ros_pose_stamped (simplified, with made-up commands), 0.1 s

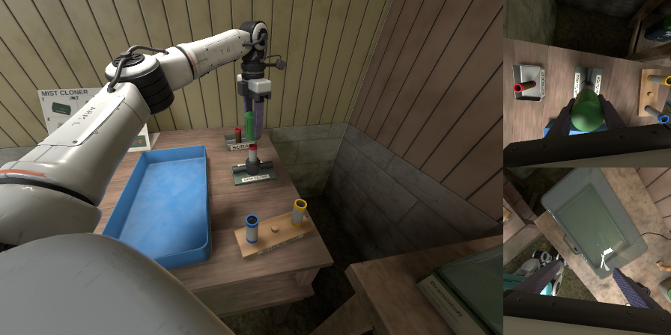R 332 -385 1183, 0 0 -100, 0 -100 0, 128. L 593 361 1057, 0 0 -100, -46 -89 0, 54. Base. Head 35 38. Camera 141 50 1322, 64 45 -62, 57 -82 0
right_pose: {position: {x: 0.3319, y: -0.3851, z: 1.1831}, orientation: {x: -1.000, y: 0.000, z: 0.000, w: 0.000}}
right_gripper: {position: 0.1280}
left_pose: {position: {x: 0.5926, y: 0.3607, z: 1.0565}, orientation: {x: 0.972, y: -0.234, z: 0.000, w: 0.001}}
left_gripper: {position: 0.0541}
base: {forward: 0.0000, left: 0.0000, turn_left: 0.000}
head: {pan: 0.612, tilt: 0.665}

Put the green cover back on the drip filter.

right_pose: {position: {x: 0.3317, y: -0.3851, z: 1.1831}, orientation: {x: -1.000, y: 0.000, z: 0.000, w: 0.000}}
left_pose: {position: {x: 0.5918, y: 0.3601, z: 1.0465}, orientation: {x: 0.972, y: -0.236, z: 0.001, w: 0.001}}
left_gripper: {position: 0.0442}
base: {forward: -0.0001, left: -0.0001, turn_left: 0.000}
